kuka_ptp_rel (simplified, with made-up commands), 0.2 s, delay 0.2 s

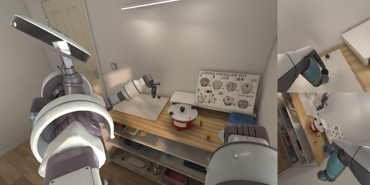R joints 46 103 -36 128 86 -35 -28, 545 -452 1138, 37 -28 -89, 58 81 -1, 34, tips 21 21 153, 21 96 155, 9 54 93. L joints 45 35 -16 98 10 -96 53, 751 424 951, -1 1 -100, -73 -68 0, 15, tips 21 -32 153, 23 -79 155, 8 -56 78. Torso joints 528. Base. Camera 76 -598 1640, 39 79 -46, 87 -49 -10

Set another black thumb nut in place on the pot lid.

R: PTP_REL {A1 0.05, A2 0.08, A3 0.01, A4 0.07, A5 0.00, A6 0.02, A7 0.05}
L: PTP_REL {A1 2.19, A2 -2.13, A3 -2.41, A4 0.38, A5 0.78, A6 -0.12, A7 -2.59}
L: GRIP(0.5)
